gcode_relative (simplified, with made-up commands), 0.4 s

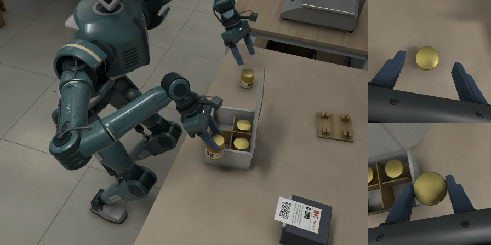R 500 -262 172, 55 10 -83, 19 -98 1, 48. L 461 201 129, 52 -14 -84, -26 -97 0, 72. Base. Camera 688 -972 1001, -26 64 -72, 92 38 1

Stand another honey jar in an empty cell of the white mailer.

T1 G91 G1 X-0.7 Y9.6 Z-0.1 A0.0 B0.0 C0.0 S37.8
